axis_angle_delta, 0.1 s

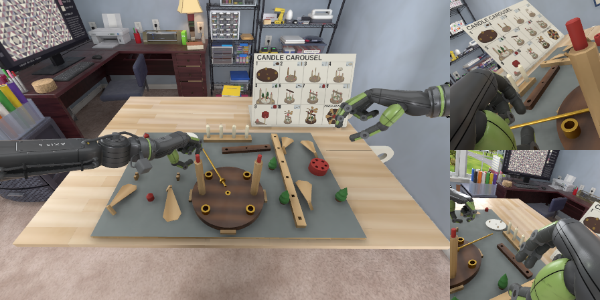R 471 -285 239, -3 55 -84, 72 59 37, 27, tips 15 26 124, 24 68 125, 7 68 126, -10 40 66, -22 39 59. L 530 91 84, 16 -49 -86, -65 59 -47, 7, tips 18 -31 107, 18 -63 108, 6 -44 74, -10 -40 66, -22 -40 59. Base. Head 0 42. Camera 107 -1 502, 74 0 -67, 0 -100 0

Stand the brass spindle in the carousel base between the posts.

right gripper: 2.6; thumb: 0.0 0.0 0.0; index: 0.0 0.0 0.0; middle: 0.0 0.0 0.0; ring: 0.0 0.0 -0.1; little: 0.0 0.0 0.0
left position: 1.3 -1.3 -0.9; rotation: 0.71 0.06 -0.70 9.2; gripper: 0.7; thumb: 0.1 0.0 0.0; index: 0.0 0.0 0.0; middle: 0.0 0.0 0.0; ring: 0.0 0.0 0.0; little: 0.0 0.0 -0.1
base: 0.0 0.0 0.0
